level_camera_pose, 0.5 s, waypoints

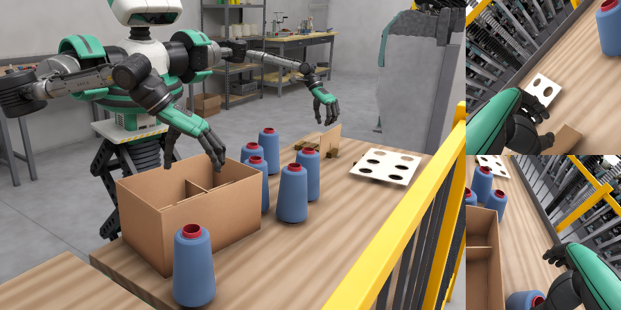R -84 309 735, 0 100 1, 100 0 3, 89, tips 15 -5 124, 21 99 125, 4 99 125, -13 100 121, -28 100 105. L 360 429 1448, 5 100 -4, -60 6 79, 22, tips 15 -28 124, 21 -65 126, 4 -66 125, -13 -66 122, -28 -68 109. Base. Camera 597, 0 37 93, 100 0 0
R479577434500600501600500503089t500500500i500500500m500500500r500500500l500500500 L590607612505600496440506579022t500500500i500500500m500500500r500500500l500500500 B500500500

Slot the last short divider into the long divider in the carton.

L603610628504600497426505567022
